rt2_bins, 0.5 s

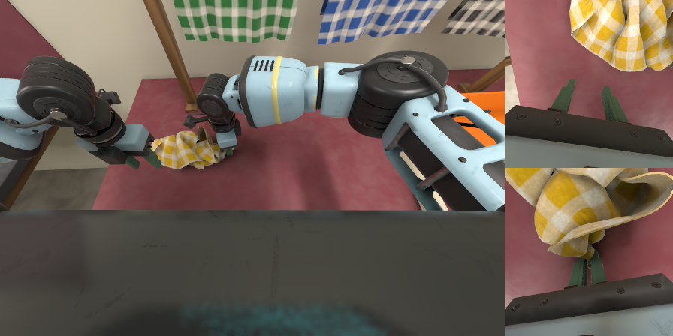R 485 78 812, 0 0 -100, 97 26 0, 8. L 383 268 904, 0 -1 -100, 0 -100 1, 46. Base. Head 0 63. Camera 182 0 1276, 45 0 -89, 0 -100 0

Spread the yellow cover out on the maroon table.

0 127 126 134 128 128 128 248 128 128 128 128 128 128 149 128 128 128 128 128
